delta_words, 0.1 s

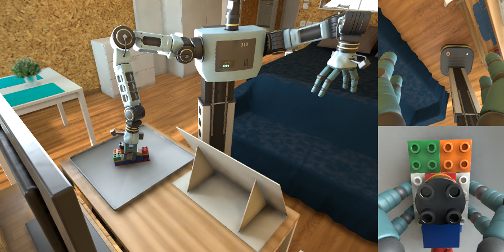R -298 696 893, -25 97 -6, -23 0 97, 57, tips 19 -37 125, 19 36 125, -19 37 125, -19 -37 124. L 513 341 798, 0 100 0, -97 0 -23, 112, tips 19 66 131, 19 -66 131, -19 -66 131, -19 66 131. Base. Camera 733, -1 52 85, 100 2 0

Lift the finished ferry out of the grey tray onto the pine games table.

R right 1 up 3 tipaway 0 close 15t500521495i500468490m500468490r500533489 L right 0 tipaway 0 B500500500
